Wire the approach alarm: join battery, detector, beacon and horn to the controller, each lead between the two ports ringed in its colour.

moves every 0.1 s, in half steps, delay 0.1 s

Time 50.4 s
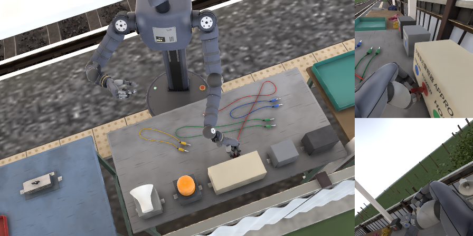C566 R417867449599512506508480402013t515527625i515566625m506544574r490540566l478539560e340929518 L541975392520578441405499468002t515465624i516442626m507455563r490457556l478458551e514936493

L498502487
L498500487
L498500487
L497500489498502499500
L495502488t507476490
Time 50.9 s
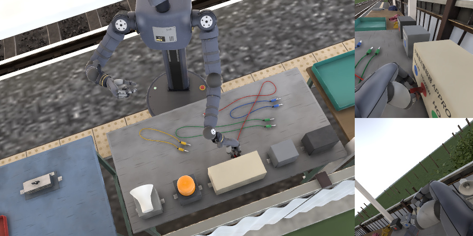C566 R417867449599512506508480402013t515527625i515566625m506544574r490540566l478539560e340929518 L541975391520578441405500467001t514464624i516442626m507455563r490457556l478458551e513934491

hold
hold
hold
L497500497t505481493i503521491
L499498504t502494498i501507498
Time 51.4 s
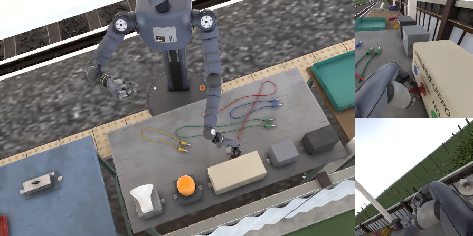C566 R417867449599512506508480402013t515527625i515566625m506544574r490540566l478539560e340929518 L541975391520578441405500467001t514464624i516442626m507455563r490457556l478458551e513934491

L501500504t499500500i500499500
L498500506t499502500i500498500
L494502511t499503500i500497500
L494504519t500504500i500497500
R497502503 L492504525t501505500i500495499m500502503r500501502l501502502
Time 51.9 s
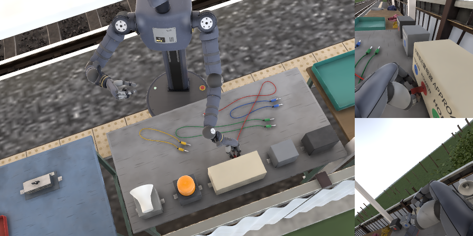C566 R417867448599512506508480402013t515527625i515566625m506544574r490540566l478539560e340929519 L540975392520578440405500468006t514468624i516438626m507455563r490457556l478458551e514936493

L491504527t501503500m500501504r500502506l500501503
L491506522i500498499m500501508r500501504l501502506
L492504518i499500500r500501503l500501504
R493504502 L492502510m500500503r500500502
Lm499500502l500500502
